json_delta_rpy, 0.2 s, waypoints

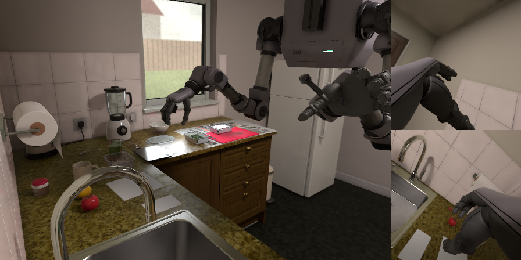R 500 -284 334, 21 0 -98, 98 0 21, 57, tips 15 11 124, 24 83 125, 5 83 125, -11 40 66, -27 38 60. L 582 335 505, 98 14 -17, 0 -80 -60, 96, tips 15 12 123, 26 -105 124, 5 -106 125, -16 -106 122, -40 -102 103. Base. Camera 1010 537 570, -57 -78 -27, -81 59 0

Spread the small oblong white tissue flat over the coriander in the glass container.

{"right": {"position": {"x": 0.0, "y": 0.2, "z": 0.0}, "grip": 0.58, "thumb": {"thumb_x": 0.0, "thumb_y": 0.2, "thumb_z": -0.1}, "index": {"index_x": 0.0, "index_y": 0.6, "index_z": -0.2}, "middle": {"middle_x": 0.0, "middle_y": -0.5, "middle_z": 0.1}, "ring": {"ring_x": 0.2, "ring_y": -0.4, "ring_z": -0.3}, "little": {"little_x": 0.3, "little_y": -0.4, "little_z": -0.3}}, "left": {"position": {"x": -7.7, "y": -75.9, "z": 78.9}, "rotation": {"roll": 27.1, "pitch": -10.0, "yaw": -20.2}}, "base": {"forward": 0.2, "left": -0.1, "turn_left": 0.0}}
